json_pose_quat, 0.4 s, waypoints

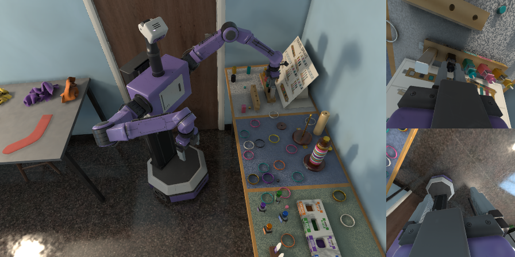R 450 -270 313, 0 0 -100, 0 -100 0, 94. L 481 566 94, 0 0 -100, -71 70 0, 20. Base. Camera 925 -753 1263, -43 48 -77, 80 59 -9
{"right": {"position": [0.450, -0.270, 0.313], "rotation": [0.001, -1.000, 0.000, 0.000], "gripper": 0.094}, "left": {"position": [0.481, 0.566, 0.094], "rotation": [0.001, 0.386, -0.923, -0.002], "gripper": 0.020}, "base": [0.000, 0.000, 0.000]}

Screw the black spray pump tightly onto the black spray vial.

{"right": {"rotation": [0.000, -1.000, -0.001, -0.001]}, "left": {"position": [0.482, 0.566, 0.093], "rotation": [-0.001, 0.308, -0.951, 0.000], "gripper": 0.013}}
